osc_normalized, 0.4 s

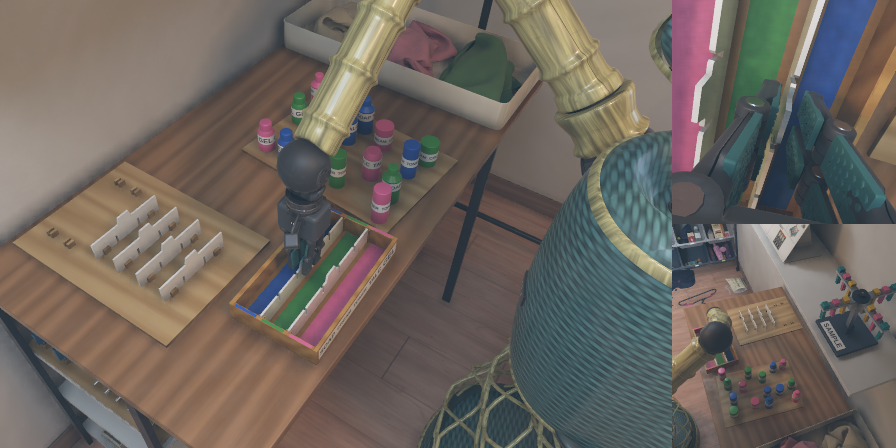R 592 1 864, 0 0 -100, 97 -25 0, 17. Camera 362 663 1726, 17 -65 -74, -96 -29 3

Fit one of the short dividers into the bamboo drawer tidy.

[0.283, 0.086, 0.227, 0.002, -0.002, -0.014, 0.21]
